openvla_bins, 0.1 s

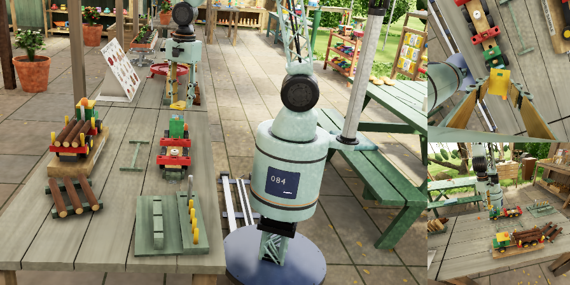R -131 -174 1600, -7 91 40, -89 -24 39, 56. Base. Camera 667, 7 -91 -40

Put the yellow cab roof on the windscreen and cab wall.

128 128 123 129 115 122 68 128 128 128
